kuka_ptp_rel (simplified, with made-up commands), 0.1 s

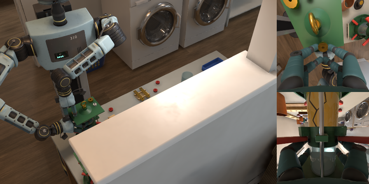R joints 80 49 -116 95 2 48 -33, 415 -36 155, -15 97 -21, -99 -15 0, 68, tips 19 -42 131, 19 43 131, -19 38 131, -19 -38 131. L joints 116 -6 -110 78 -59 75 70, 422 -103 242, 0 0 -100, 100 -9 0, 19, tips 18 18 130, 19 -17 131, -19 -6 127, -19 6 127. Torso joints 712. Base. Camera 1429 -202 1343, -64 29 -71, 42 91 -2

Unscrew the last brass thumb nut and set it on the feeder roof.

R: GRIP(53.3)
R: SET_index({index_x 0.0, index_y -1.0, index_z 0.0})
L: PTP_REL {A1 1.32, A2 -0.78, A3 -2.20, A4 -0.90, A5 2.70, A6 -0.98, A7 10.70}
L: GRIP(3.7)
L: SET_thumb({thumb_x -0.1, thumb_y 1.1, thumb_z 0.6})
L: SET_index({index_x 0.0, index_y -2.0, index_z 0.5})
L: SET_middle({middle_x 0.0, middle_y -1.6, middle_z 0.7})
L: SET_ring({ring_x 0.0, ring_y 1.6, ring_z 0.8})
